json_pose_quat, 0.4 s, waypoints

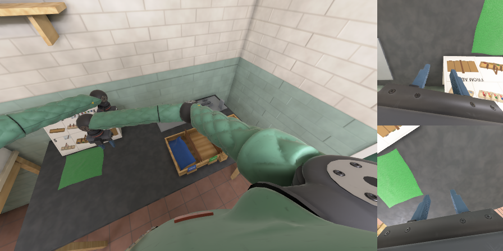R 696 291 206, 0 0 -100, -13 -99 0, 50. L 903 264 206, 0 0 -100, 13 99 0, 50. Base. Head -20 48. Camera 145 -18 864, 62 -23 -75, -34 -94 1
{"right": {"position": [0.696, 0.291, 0.206], "rotation": [0.000, 0.998, -0.065, -0.001], "gripper": 0.050}, "left": {"position": [0.903, 0.264, 0.206], "rotation": [0.001, -0.066, -0.998, 0.001], "gripper": 0.050}, "base": [0.000, 0.000, 0.000], "head": [-0.350, 0.837]}

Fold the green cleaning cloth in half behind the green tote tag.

{"right": {"position": [0.696, 0.291, 0.207]}, "left": {"position": [0.903, 0.263, 0.206]}, "base": [-0.014, 0.061, 0.140]}
